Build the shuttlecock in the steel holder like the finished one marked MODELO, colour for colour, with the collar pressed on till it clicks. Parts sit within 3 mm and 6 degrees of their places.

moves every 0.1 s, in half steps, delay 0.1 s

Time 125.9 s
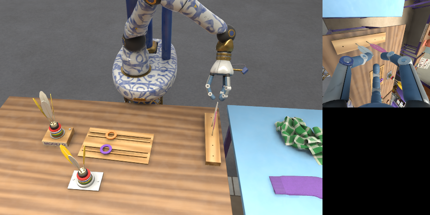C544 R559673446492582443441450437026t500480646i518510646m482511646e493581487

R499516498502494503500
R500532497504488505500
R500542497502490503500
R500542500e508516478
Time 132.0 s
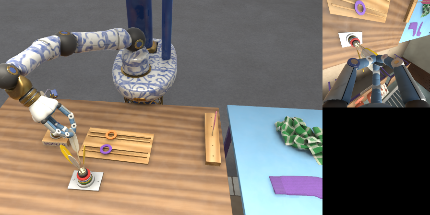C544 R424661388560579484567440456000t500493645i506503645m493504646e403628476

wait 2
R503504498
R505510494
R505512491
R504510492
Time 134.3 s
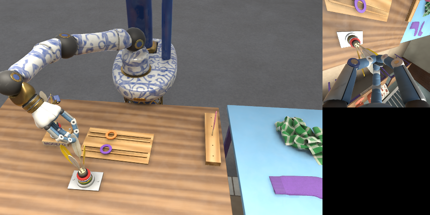C544 R426666386560579484567440456000t500493645i506503645m493505646e404630474

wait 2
R500496500
R500492500
R498492504
R496496505
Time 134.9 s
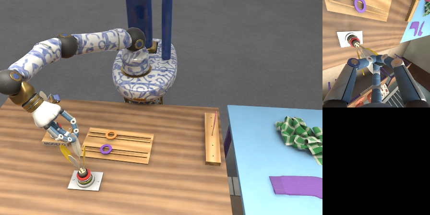C544 R425665386560579484567440456000t500493645i506503645m493505646e404630474

hold
hold
hold
R498502501
R497504502
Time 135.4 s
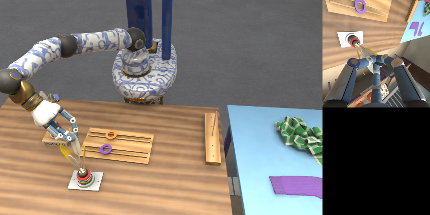C544 R425665387560579484567440456000t500493645i506503645m493505646e404630475

hold
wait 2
R498500501
R498502501
R498504501
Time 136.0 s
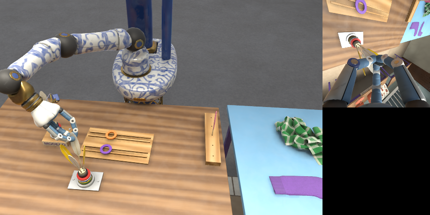C544 R425665387560579484567440456000t500493645i506503645m493505646e403630475

R500504500
R500504500
R500504500
R500500500
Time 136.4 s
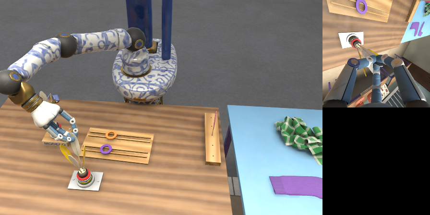C544 R424666387560579484567440456000t500493645i506503645m493505646e403630475

hold
R500500497
hold
hold
hold
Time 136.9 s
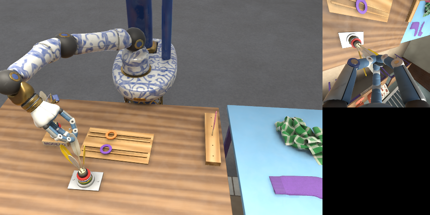C544 R424666387560579484567440456000t500493645i506503645m493505646e403630475

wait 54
R500500500
R500498500
hold
R503498498
hold
hold
hold
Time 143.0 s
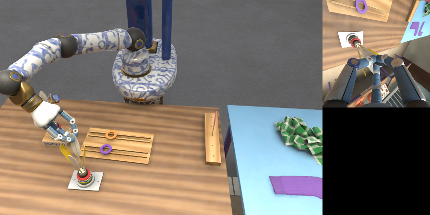C544 R425666387560579484567440456000t500493645i506503645m493505646e404630475

R503498500
R506498501
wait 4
R500502500
R500504500
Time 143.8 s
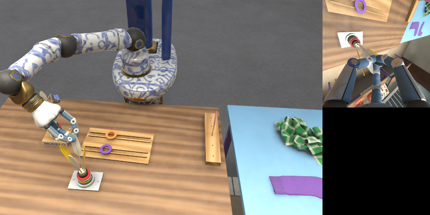C544 R425666387560579484567440456000t500493645i506503645m493505646e404630475

R500504500
R500502500
R500504500
R500506500
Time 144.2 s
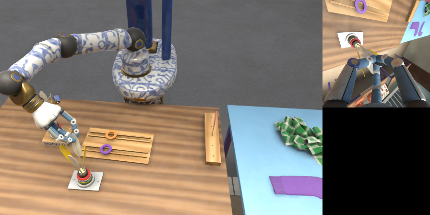C544 R425666387560579484567440456000t500493645i506503645m493505646e403630475

R501508502
R502508503
R504508505
R505510504
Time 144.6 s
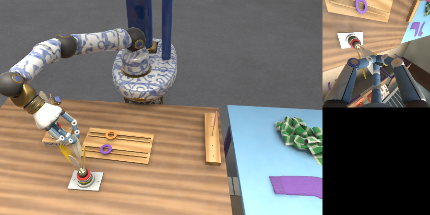C544 R426668387560579484567440456000t500493645i506503645m493505646e403631476

R504510502
R501508502
R501506502
R501506502
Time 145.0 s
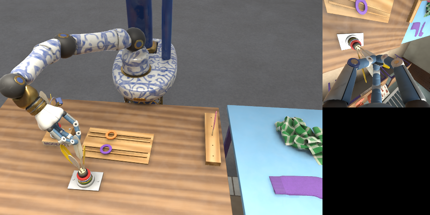C544 R426670387560579484567440456000t500493645i506503645m493505646e402631477

R501506502
R500504500
R500500500
hold
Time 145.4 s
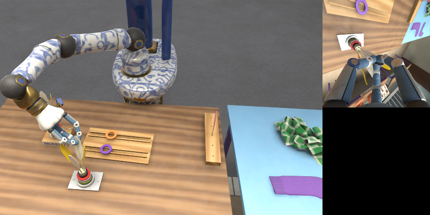C544 R426671388560579484567440456000t500493645i506503645m493505646e401632477

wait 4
Rt500506497i491495495m509494495
Rt500502499i497498498m503498498
Rt500499500i501500500m499500500
Rt500499500i501501500m499501500
Rt500498500i501501500m499501500
Rt500498500i502501500m498501500
Rt500494500i505503500m495502500
